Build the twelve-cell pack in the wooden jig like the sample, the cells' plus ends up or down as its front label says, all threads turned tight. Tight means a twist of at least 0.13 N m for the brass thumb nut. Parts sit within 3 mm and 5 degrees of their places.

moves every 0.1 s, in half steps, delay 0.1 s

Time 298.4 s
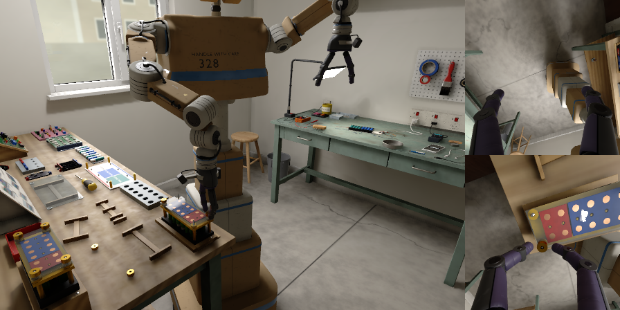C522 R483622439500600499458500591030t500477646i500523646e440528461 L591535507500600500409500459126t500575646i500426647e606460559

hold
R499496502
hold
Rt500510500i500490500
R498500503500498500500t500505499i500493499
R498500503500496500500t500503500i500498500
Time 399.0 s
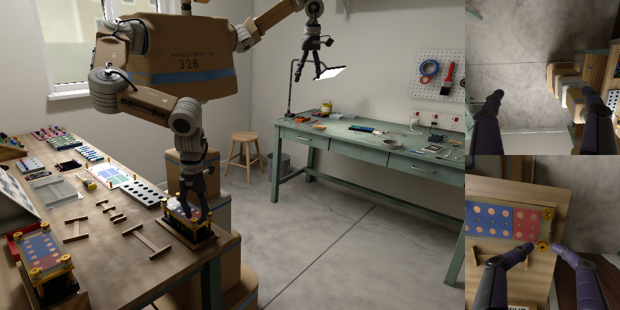C522 R474621429500600500581500441029t500477646i500523647e425530432 L574535538500600500428500430126t500575646i500426647e572460591

R499496502498392499500
R499496502500390500500
R499498502500390500500
R499496502500392500500
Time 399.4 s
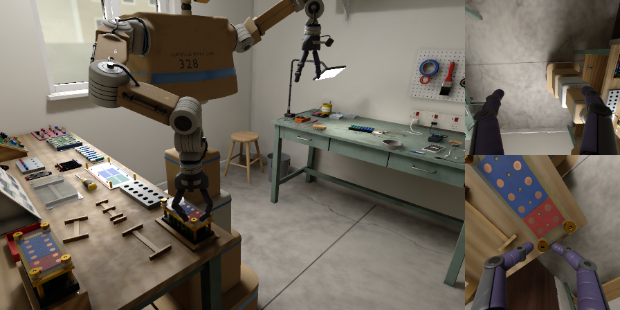C522 R474621429500600500599500516029t500477645i500523647e426526431 L574535538500600500428500430126t500575646i500426647e572460591

R496496502500390500500
R497498501500392500500
R499498502500392500500e518478497
R499496502500392500500
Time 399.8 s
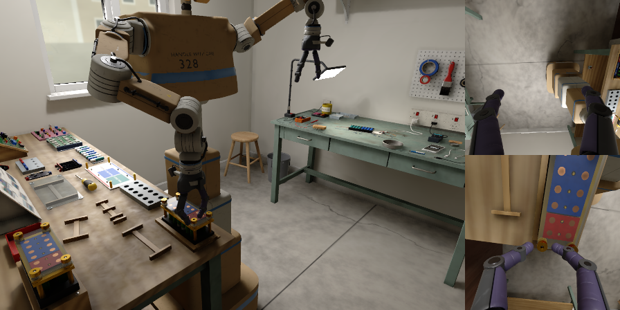C522 R473621429500600500564500577029t500477645i500523647e428523430 L574535538500600500428500430126t500575646i500426647e572460591

R499496502498394499500
R498498503498392499500
R497496501500390500500
R497496501500392500500
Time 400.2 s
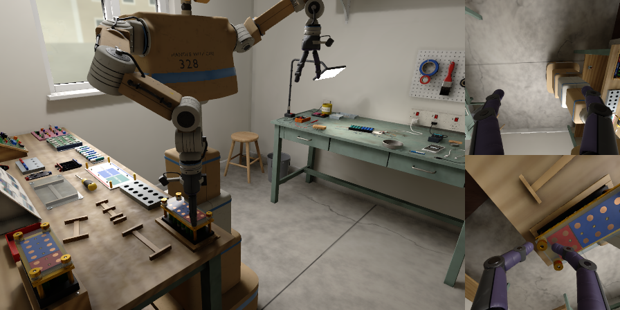C522 R474621429501600500489500599029t500477645i500523647e430518429 L575535538500600500428500430126t500575646i500426647e572460591

R499496502500390500500e521476501
R498498503500392500500
R497498501498392499500e513490501
R497498501498392499500e506498501
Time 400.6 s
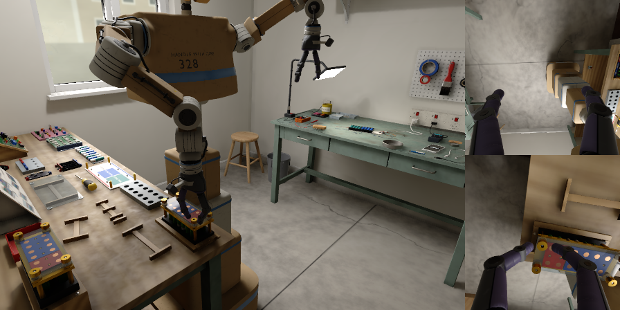C522 R474621429500600500414500552029t500477645i500523647e433514429 L574535538500600500428500430126t500575646i500426647e572460591

R497496501500390500500e506500501
R499496502500394500500e503502502
R499498502500392500500e508502503
R499498502500390500500e508502503
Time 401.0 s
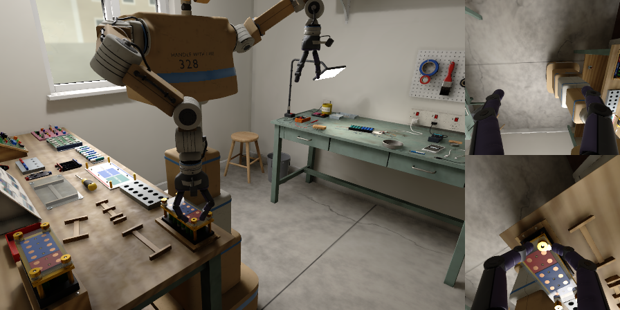C522 R474621429500600500403500474029t500477645i500523647e433513429 L574535538500600500428500430126t500575646i500426647e572460591

R497498501498390499500
R497500501498392499500
R498500503500396500500
R499498502500420500500
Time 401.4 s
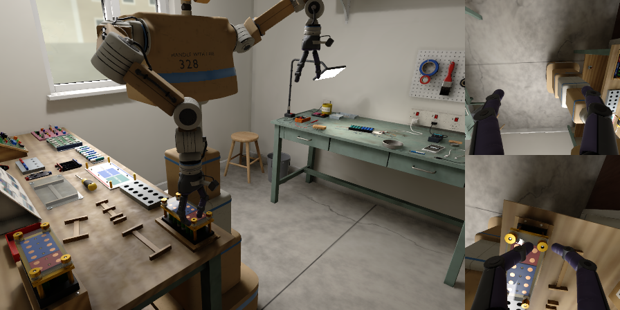C522 R473621429500600500443500418029t500477645i500523647e435512429 L574535538500600500428500430126t500575646i500426647e572460591

R497498501500450500500
R497498501500476500500
hold
hold
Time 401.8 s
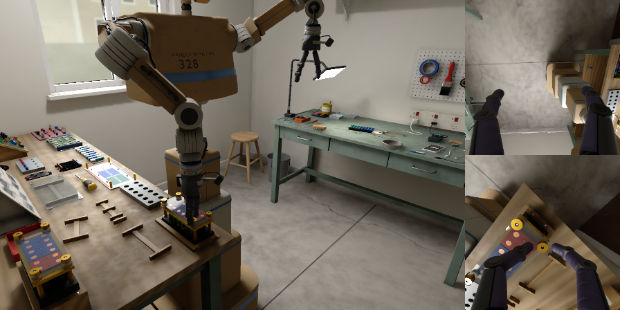C522 R474621429500600500492500400029t500477645i500523647e437510430 L575535538500600500428500430126t500575646i500426647e572460591

hold
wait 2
R497500501
hold
hold
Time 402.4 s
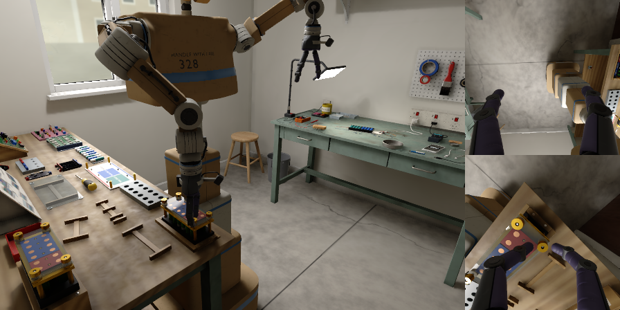C522 R473622429500600500492500400029t500477645i500523647e437510430 L574535538500600500428500430126t500575646i500426647e572460591

hold
R499498502500498500500t500504501i500495500
R499500502
R499500502500496500500t500504500i500495500
Rt500506500i500495500
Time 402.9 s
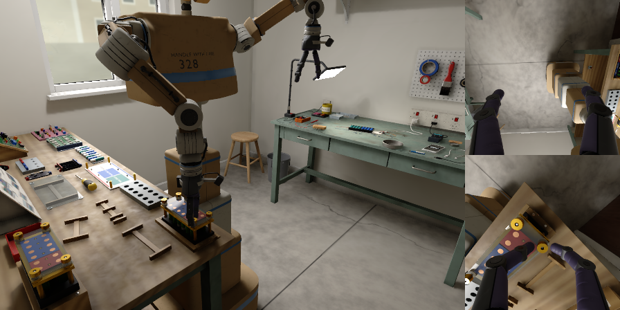C522 R474622429500600500493500400024t500479646i500520647e437510430 L574535538500600500428500430126t500575646i500426647e572460591

R497496501498496499500t500503499i500497499
Rt500506498i500492497
R497498501500500500500t500502499i500498499
R499498502500510500500t500505499i500494498
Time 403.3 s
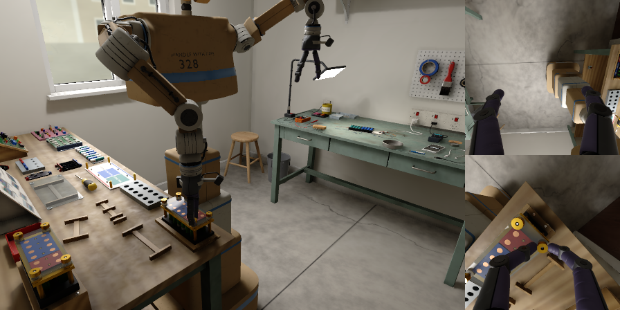C522 R474622429500600500496500400015t500484646i500515646e437510430 L574535538500600500428500430126t500575646i500426647e572460591

R499498502500548500500t500507498i500490497
R497498501500588500500t500508497i500488496
R497498501500606500500
R499498502500610500500t500508497
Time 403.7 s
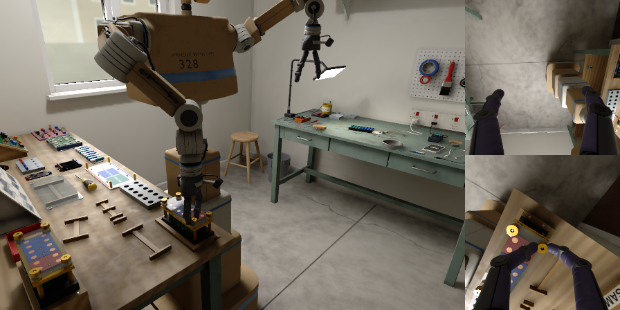C522 R474622429500600500463500407012t500485645i500514646e436512430 L575535538500600500428500430126t500575646i500426647e572460591

R499498502500612500500
R498496503500610500500
R498496503500612500500
R499498502500610500500
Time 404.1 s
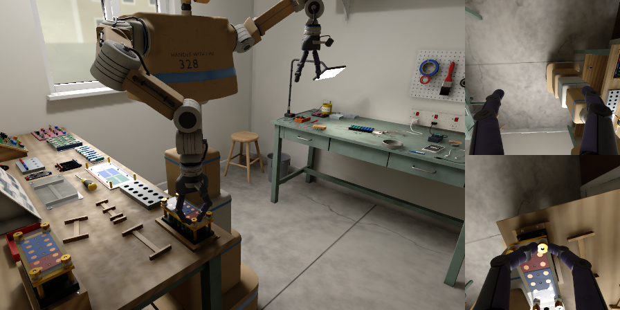C522 R474622429500600500411500454012t500486645i500514646e432517430 L574535538500600500428500430126t500575646i500426647e572460591

R499498502500610500500
R498498503498612499500
R498498503500612500500
R499498502501610498500
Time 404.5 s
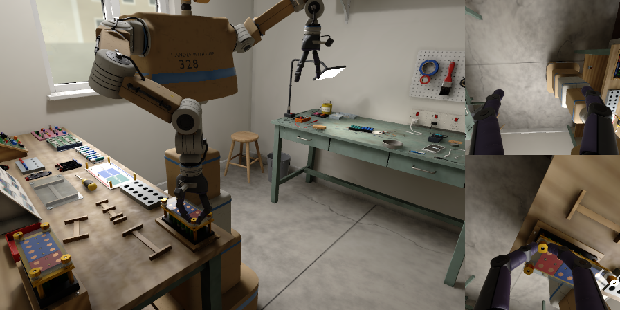C522 R474622429500600500410500544012t500486645i500514646e429522430 L574535538500600500428500430126t500575646i500426647e572460591

R499498502500612500500
R499498502500612500500
R499498502500610500500e501512506
R499496502500610500500
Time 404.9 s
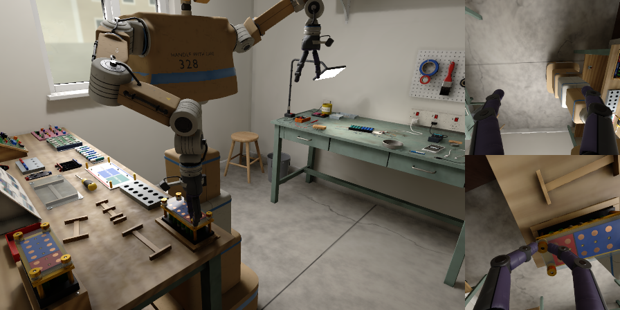C522 R474622429500600500471500596012t500486645i500514646e427526431 L574535538500600500428500430126t500575646i500426647e572460591

R499498502500608500500
R499498502500610500500
R499498502500612500500
R499498502500610500500
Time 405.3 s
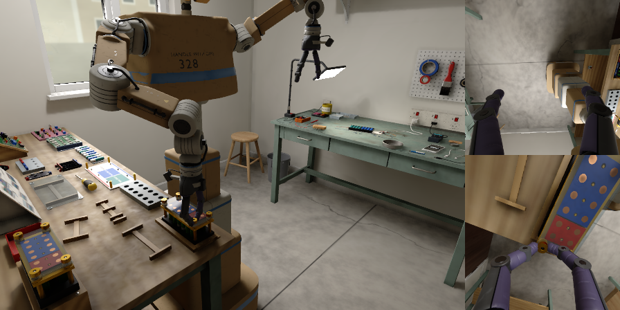C522 R474622429500600500551500586012t500486645i500514646e426529432 L574535538500600500428500430126t500575646i500426647e572460591

R499496502500610500500
R499498502500612500500e503502502
R499498502500612500500e506494499
R499496502500610500500e504498500
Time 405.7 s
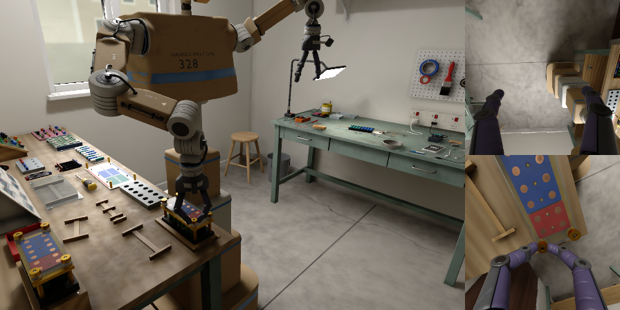C522 R473622429500600500598500521012t500485645i500514646e425532433 L574535538500600500428500430126t500575646i500426647e572460591

R499498502500610500500e502500501
R499498502500606500500
R499496502498582499500e502502501
R498498503498552499500
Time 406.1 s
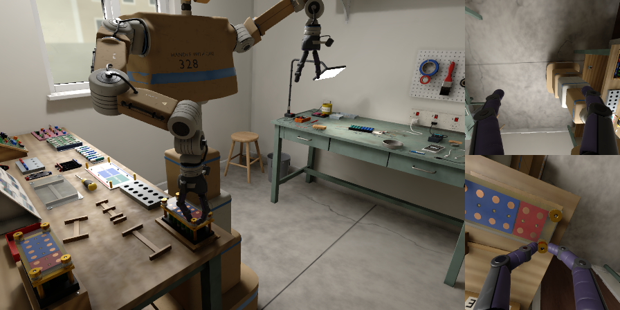C522 R474622429500600500583500444012t500485646i500514646e425532433 L574535538500600500428500430126t500575646i500426647e572460591

R497498501500524500500
hold
hold
R499498502500502500500t500506498i500492497
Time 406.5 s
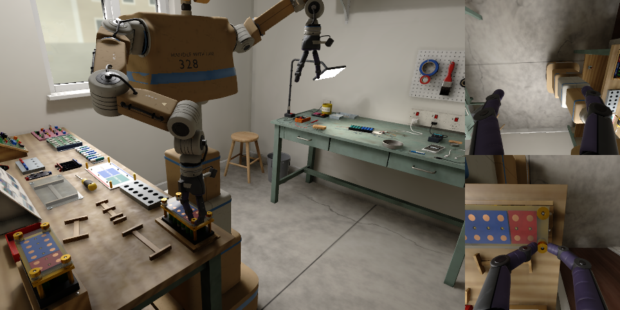C522 R474622429500600500567500426012t500485646i500514646e425532433 L574535538500600500428500430126t500575646i500426647e572460591

Rt500502499i500497499
R499498502500502500500t500499500i500501500
R498496503t500497500i500503500
R496492502500492500500t500495500i500505500e502488497
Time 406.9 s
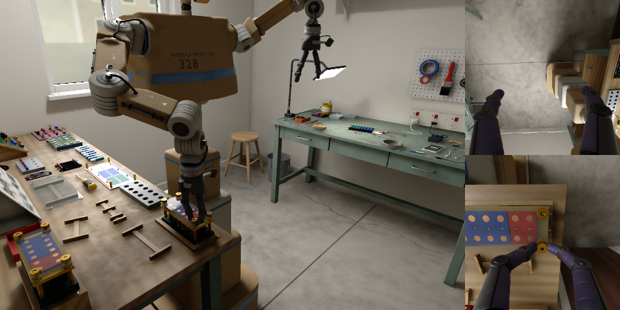C522 R474622429500600500566500425013t500484646i500515646e425532433 L574535538500600500428500430126t500575646i500426647e572460591

R496488502500476500500t500493500i500508500e505478492
R497490501500442500500e506474490
R497494501500410500500e510478492
R499496502500392500500
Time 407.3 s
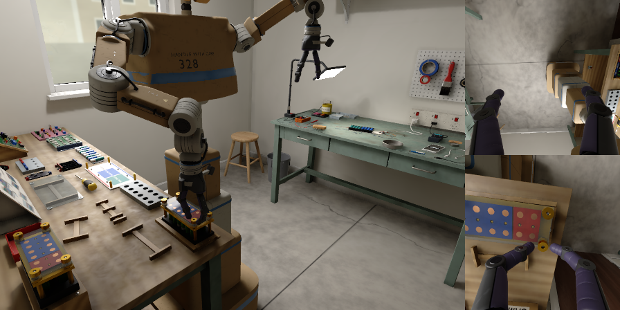C522 R473621429500600500580500440027t500478646i500521646e426529432 L574535538500600500428500430126t500575646i500426647e572460591

R499496502500392500500
R499496502500392500500
R496498502500390500500
R499498502500392500500
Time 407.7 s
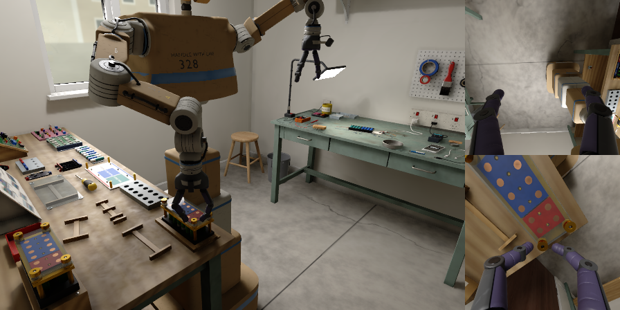C522 R473621429500600500599500516030t500477646i500523646e427525431 L574535538500600500428500430126t500575646i500426647e572460591

R499496502500390500500
R499496502500390500500
R496498502500392500500
R498498503500394500500
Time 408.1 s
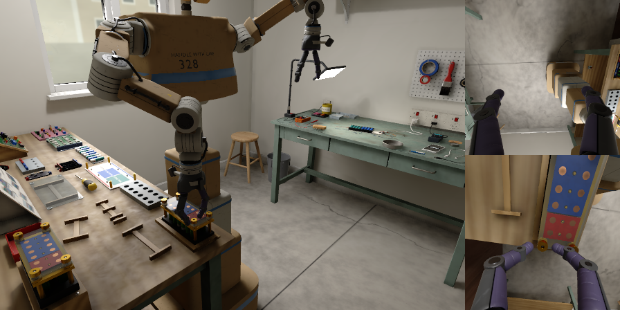C522 R473621429500600500555500583030t500477646i500523646e428522430 L574535538500600500428500430126t500575646i500426647e572460591

R499496502500394500500e517476499
R497496501500390500500
R497496501500392500500
R499498502498392499500
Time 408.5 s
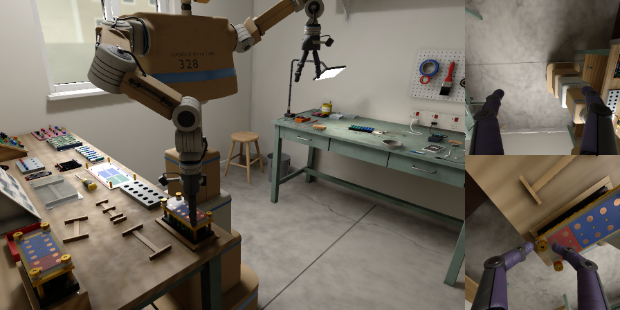C522 R473621429500600500479500598030t500477646i500523646e430517429 L574535538500600500428500430126t500575646i500426647e572460591

R499498502498392499500
R497498501500390500500
R499496502500392500500e511490502
R499496502500392500500e503498502
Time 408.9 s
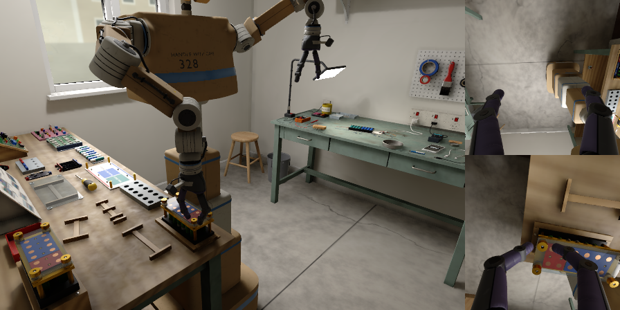C522 R473621429500600500415500552030t500477646i500523646e433514429 L574535538500600500428500430126t500575646i500426647e572460591

R497496501500392500500e506502501
R497498501500392500500e503502502
R499498502500390500500e503502502
R499498502498390499500e506502501
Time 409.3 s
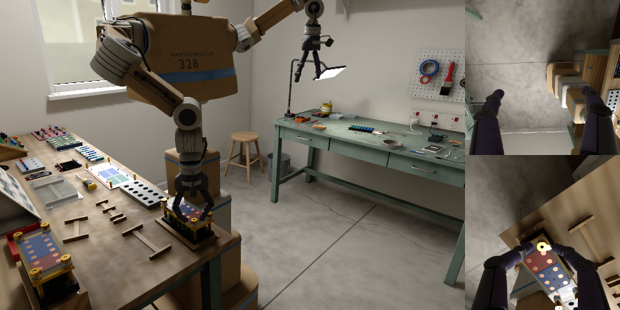C522 R473621429500600500403500475030t500477646i500523646e433513429 L574535538500600500428500430126t500575646i500426647e572460591

R499498502498390499500
R497498501500390500500
R496500502500396500500
R499500502500420500500
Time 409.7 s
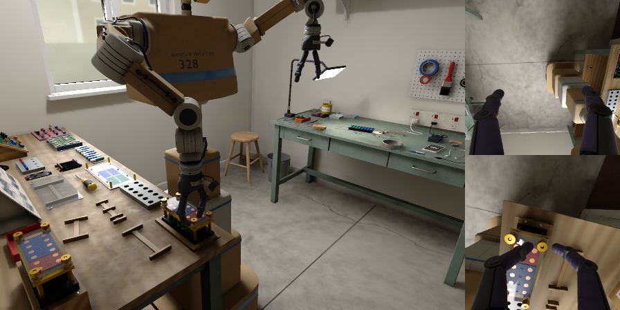C522 R473621429500600500452500413030t500477646i500523646e435512430 L574535538500600500428500430126t500575646i500426647e572460591

R498500503500452500500
R497498501500476500500
hold
hold
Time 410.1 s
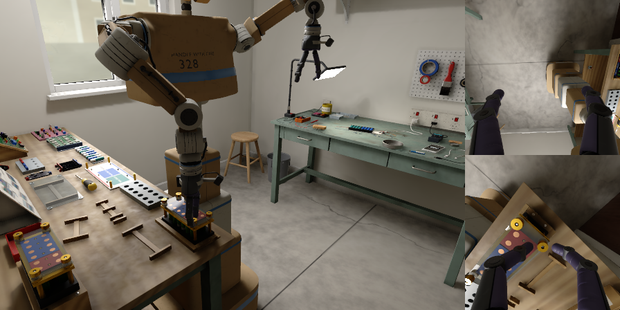C522 R473622429500600500492500400030t500477646i500523646e437510430 L575535538500600500428500430126t500575646i500426647e572460591

hold
R499500502500498500500t500504500i500491500
R499502502
R499500502500496500500t500504500i500496500
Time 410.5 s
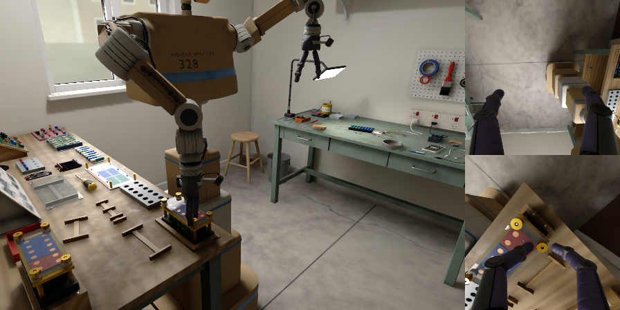C522 R474622429500600500493500400025t500478646i500520646e437510430 L574535538500600500428500430126t500575646i500426647e572460591

Rt500504500i500496500
R497496501500498500500t500504500
R497498501500498500500t500501500i500499500
Rt500503499i500494498
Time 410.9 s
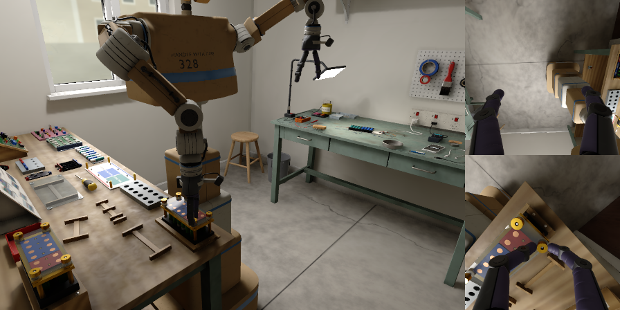C522 R473622429500600500495500400016t500483646i500515646e437510430 L574535538500600500428500430126t500575646i500426647e572460591

R498498503500508500500t500506497i500489496
R498496503500548500500t500508497i500487495
R498496503500588500500
R499496502498608499500
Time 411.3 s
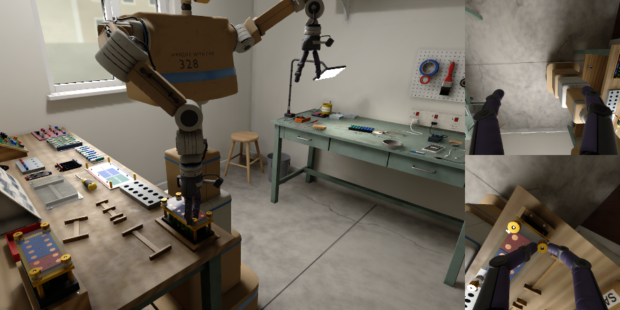C522 R473622429500600500472500404012t500485645i500514646e437511430 L575535538500600500428500430126t500575646i500426647e572460591

R499496502498610499500
R499496502500608500500
R499496502501610498500
R499496502500610500500
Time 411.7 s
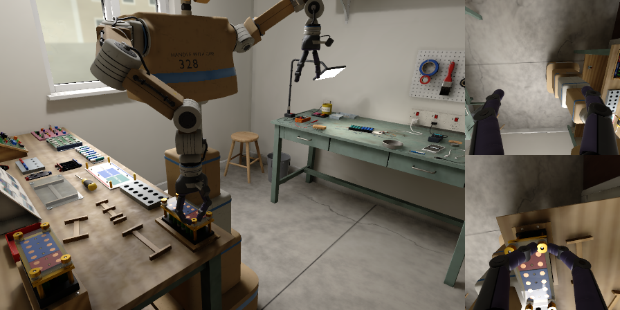C522 R473622429500600500411500454012t500485645i500514646e433516430 L574535538500600500428500430126t500575646i500426647e572460592

R499498502500612500500
R499498502500612500500
R499496502500610500500
R499496502500612500500
